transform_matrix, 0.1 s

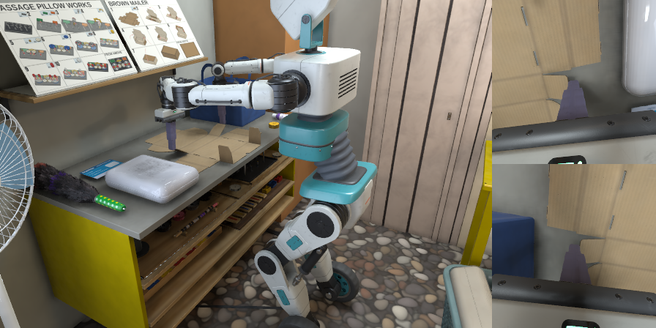R 611 -207 56, 1 -6 -100, -4 100 -6, 0. L 594 171 55, 0 6 -100, -4 100 6, 0. Base. Camera -455 1198 624, 50 -76 -42, -84 -55 -2
right matrix: -0.999 -0.045 0.005 0.611 -0.045 0.997 -0.063 -0.207 -0.002 -0.063 -0.998 0.056; gripper: 0.000
left matrix: -0.999 -0.043 0.001 0.594 -0.043 0.997 0.063 0.171 -0.004 0.063 -0.998 0.055; gripper: 0.000
base: 0.000 0.000 0.000

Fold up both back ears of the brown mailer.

right matrix: -0.999 -0.043 0.001 0.612 -0.043 0.994 -0.103 -0.223 0.004 -0.103 -0.995 0.024
left matrix: -0.999 -0.045 -0.002 0.593 -0.045 0.993 0.105 0.187 -0.003 0.105 -0.995 0.024
